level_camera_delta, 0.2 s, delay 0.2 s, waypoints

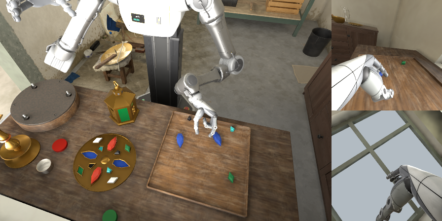R -302 215 507, 43 13 -89, -85 -28 -45, 104, tips 9 -10 133, 25 112 135, 7 113 135, -11 113 131. L 153 751 485, -19 69 -70, -97 -3 23, 25, tips 14 -22 134, 17 -79 136, 7 -47 80, -11 -44 71. Base. Camera 806, -2 77 63, 100 2 0

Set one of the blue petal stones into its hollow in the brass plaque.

R499500500500500500500 L560515512509470497499t500500500i500500500m500500500r500500500 B500500500
